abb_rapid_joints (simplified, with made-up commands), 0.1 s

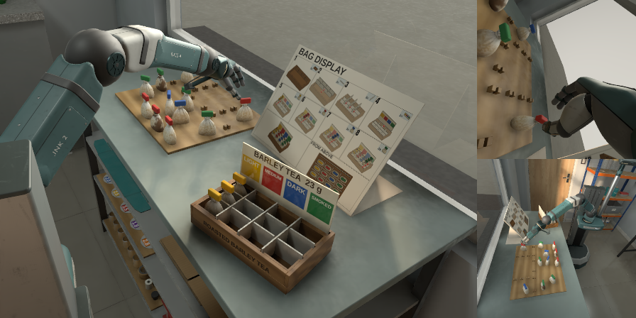R joints 52 47 67 5 -32, 548 -631 119, 2 -54 -84, 86 -42 29, 39, tips 15 20 124, 21 74 125, 4 74 125. Torso joints 473. Base. Camera -475 -173 642, 74 -34 -57, -39 -92 5
MoveAbsJ [51.9,47.4,66.9,5.5,-31.6], v10, fine, tool0;
g_MoveTo 39.2;
Set_thumb [14.8,19.6,124.5];
Set_index [21.3,73.6,125.4];
Set_middle [4.3,74.0,125.0];
Set_torso [473.3];
Set_base [0.0,0.0,0.0];

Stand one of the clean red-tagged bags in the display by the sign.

MoveAbsJ [52.6,51.3,62.9,5.7,-29.1], v200, fine, tool0;
g_MoveTo 39.0;
Set_thumb [14.9,19.4,124.5];
Set_middle [4.3,73.4,124.9];
Set_base [0.2,0.0,0.0];
